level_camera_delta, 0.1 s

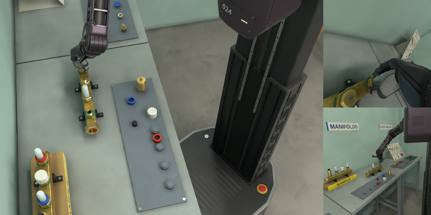R -278 1040 949, 0 100 0, -71 0 70, 24, tips 13 20 104, 20 57 105, 5 58 105, -8 35 47, -18 35 43. Base. Camera 1123, 0 80 60, 100 0 0

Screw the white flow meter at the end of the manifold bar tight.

R500500500500557499485t502517495i499491498m499492497r500500500l500500500 B500500500
